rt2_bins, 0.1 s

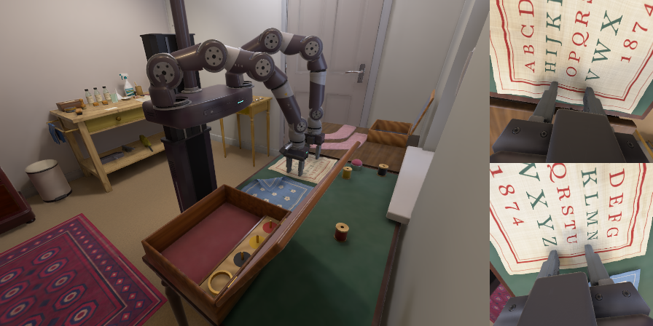R 364 165 755, -1 0 -100, 100 0 -1, 46. L 366 361 753, 0 0 -100, -100 0 0, 46. Base. Camera 728 -639 1269, -56 69 -47, 80 60 -6

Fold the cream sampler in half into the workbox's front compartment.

0 128 128 128 128 128 128 131 128 128 128 128 128 128 130 128 128 128
